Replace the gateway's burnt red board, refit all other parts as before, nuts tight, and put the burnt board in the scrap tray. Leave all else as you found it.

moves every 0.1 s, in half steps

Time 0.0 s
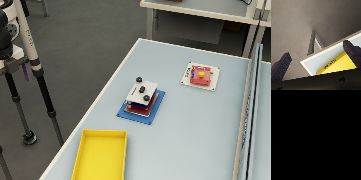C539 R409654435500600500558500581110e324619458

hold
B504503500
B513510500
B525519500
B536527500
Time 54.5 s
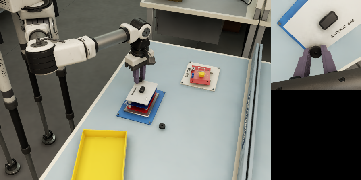C539 R507692498500600500434500425022e432632447

R501500498500392500500
R501500498500392500500
R501500498500390500500
R500500500500390500500e505526498
R502500501500392500500
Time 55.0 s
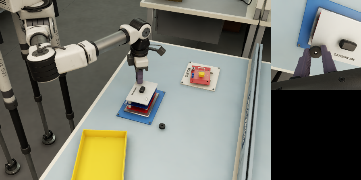C539 R507692498500600500530500404022e432638446

R502500501500392500500
R500500500499390502500
R500500500499390502500
R500500500500390500500
R500500500500390500500e504522500
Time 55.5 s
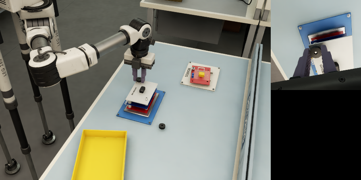C539 R507692498500600500597500475022e433642446

R500500500499392502500
R500500500499392502500
R500500500499390502500
R500500500499390502500
R500500500499390502500
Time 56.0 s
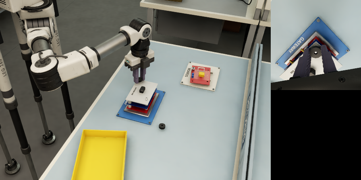C539 R507692498500600500572500570022e434646446

R500500500499390502500
R500500500499392502500e498488499
R500500500500392500500e499478502
R500500500500390500500
R498500499500398500510
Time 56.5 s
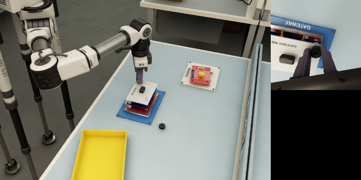C539 R507692498500600500479500598022e434645446

R498500499500436500508
R500500500500476500500
R500500500
hold
hold
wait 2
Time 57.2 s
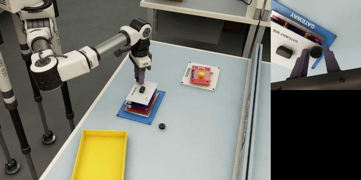C539 R507692498500600500461500592030e434646446

R500500500500546500500
R500500500500590500500
R500500500499608502500
R500500500500610500500
R500500500500610500500
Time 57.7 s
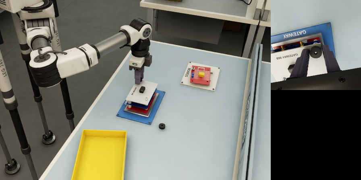C539 R507692498500600500542500591030e433642446

R500500500500608500500e496492498
R500500500500608500500
R500500500500608500500
R500500500500610500500
R500500500500610500500
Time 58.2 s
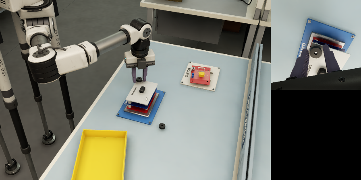C539 R507692498500600500599500512030e433638446

R500500500500610500500
R500500500500608500500
R500500500500608500500
R500500500500610500500
R500498500500610500500
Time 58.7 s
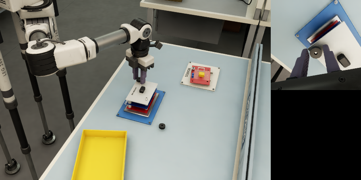C539 R507692498500600500562500421030e432633447

R500498500500608500500
R500500500500608500500
R500500500500610500500
R500500500500610500500
R500500500500608500500
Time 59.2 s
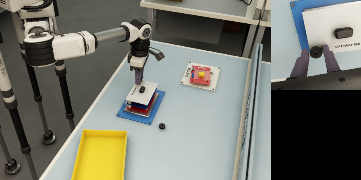C539 R507692498500600500466500406030e431626448

R500500500500608500500
R500500500500610500500
R500500500500610500500e501500503
R500500500500608500500e503512499
R500500500500608500500
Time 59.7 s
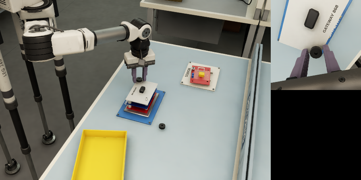C539 R507692498500600500402500480030e431622449

R500500500500610500500e502500501
R499500502499610502500e504508497
R500500500500602500470
R500500500500570500500
R500500500500534500500
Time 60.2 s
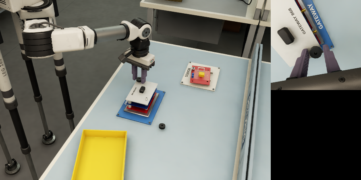C539 R507692498500600500419500558030e431620450

hold
R500500500500494500500
R500500500500454500500
R500500500500414500500
R500500500500394500500e501534489
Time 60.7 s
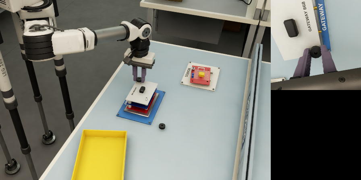C539 R507692498500600500402500521022e431622449

R500500500500390500500
R501500498500390500500
R501500498500390500500
R501500498500390500500
R501500498500390500500e504528496
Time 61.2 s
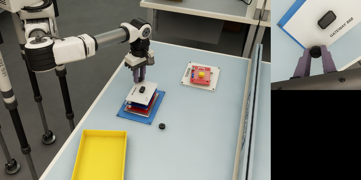C539 R507692498500600500431500427022e432629447

R501500498500390500500
R501500498500390500500
R501500498500390500500
R503500499500390500500
R503500499500390500500e507522499
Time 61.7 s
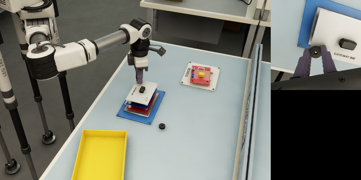C539 R507692498500600500527500404022e432636446

R502500501500390500500
R500500500500390500500
R500500500500390500500
R500500500500390500500
R500500500500390500500e506520501
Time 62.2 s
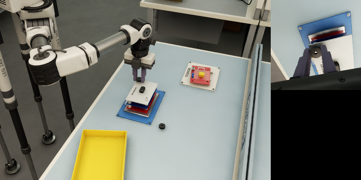C539 R507692498500600500593500463022e433641446

R500500500500390500500
R500500500500390500500
R500500500500388500500
R500500500500388500500
R500500500500390500500
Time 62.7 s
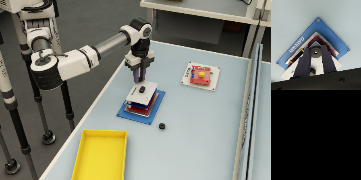C539 R507692498500600500572500569022e434645446

R500500500500390500500
R500500500500390500500
R500500500502390501500e496488498
R500500500502390501500
R498500499500398500510
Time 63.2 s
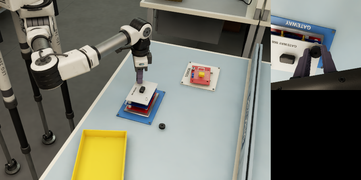C539 R507692498500600500479500598022e434644446

R498500499500436500508
R498500499502476501500
hold
R500500500500500500500
hold
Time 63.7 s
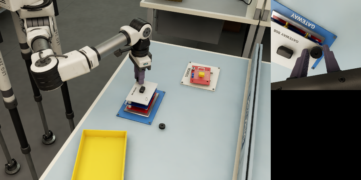C539 R507692498500600500461500592030e434645446

hold
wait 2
R500500500500546500500
R500500500500592500500
R500500500500608500500
R500500500500608500500
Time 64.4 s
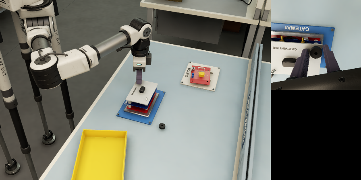C539 R507692498500600500503500600030e434643446

R502500501500608500500
R500500500500610500500
R500500500500610500500
R500498500500608500500e499488502
R500500500500608500500
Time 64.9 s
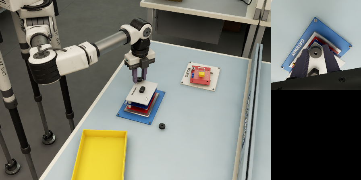C539 R507692498500600500587500550030e433639446

R500500500500610500500
R500500500498610499500
R500500500498608499500
R500500500500608500500
R500500500500610500500e497484501
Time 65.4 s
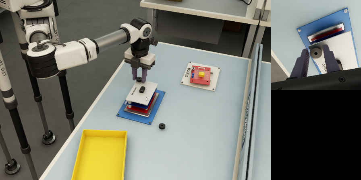C539 R507692498500600500588500453030e433634446

R500500500500610500500
R500498500500608500500
R500500500500608500500
R500500500500610500500
R500500500500610500500
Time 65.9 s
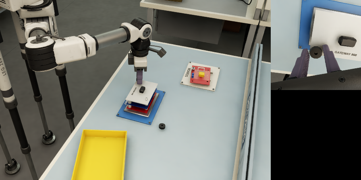C539 R507692498499600500506500400030e432628447

R500500500500608500500e499478506
R500500500498608499500
R500500500498610499500
R500498500500610500500
R500500500500608500500e499478506
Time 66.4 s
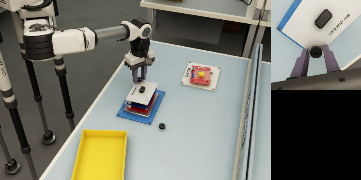C539 R507692498500600500413500452030e432621450

R500500500500608500500e501506498
R502500501500610500500e501506498
R500500500500610500500
R500500500500602500470
R500500500500570500500
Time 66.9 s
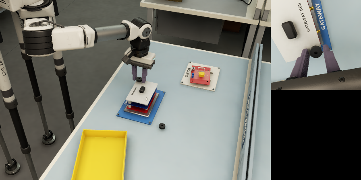C539 R507692498500600500412500547030e431618451

R500500500500534500500
hold
R500500500500494500500e500508496
R500500500500454500500e500520491
R500500500500414500500
